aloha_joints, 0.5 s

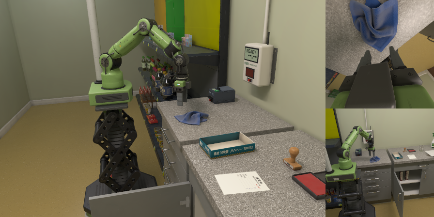R joints 36 49 -8 88 -8 43 1, 380 -297 967, 0 0 -100, -60 -80 0, 55. Torso joints 295. Camera 42 -1533 1383, 17 93 -33, 98 -20 -4
[0.631, 0.857, -0.131, 1.540, -0.140, 0.744, 0.017, 0.59, 0.295]

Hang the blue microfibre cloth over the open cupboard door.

[0.634, 0.877, -0.129, 1.529, -0.139, 0.737, 0.024, 0.59, 0.295]
